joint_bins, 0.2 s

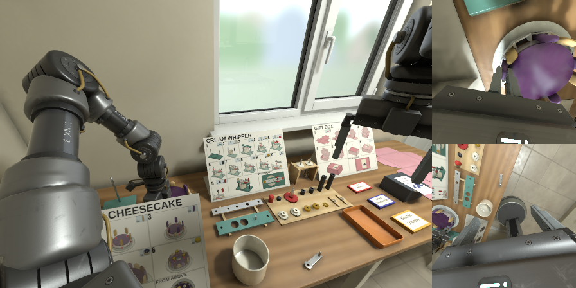R joints 150 -13 -144 73 -28 74 -170, 527 1 1168, 0 0 -100, 0 -100 0, 110. L joints -30 127 -12 126 -35 3 -104, 334 509 822, 0 0 -100, 84 54 0, 11. Torso joints 634. Base. Camera 120 59 1358, 67 57 -47, 64 -77 0

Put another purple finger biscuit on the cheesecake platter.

128 128 128 128 128 128 128 255 128 128 128 128 128 128 128 22 128 128 128 128
